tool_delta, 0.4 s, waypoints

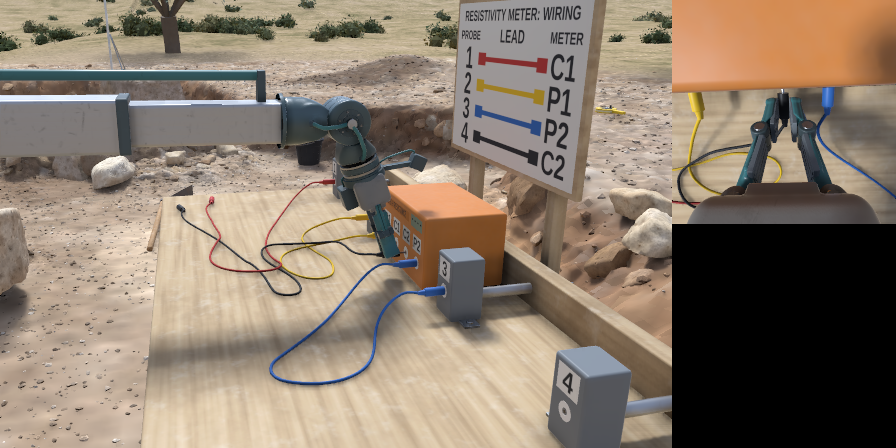R 88 356 999, 33 94 8, 23 0 -97, 12. Base. Camera 411, 0 30 95, 100 0 0

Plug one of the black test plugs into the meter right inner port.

R507500502500500500488 B499500500
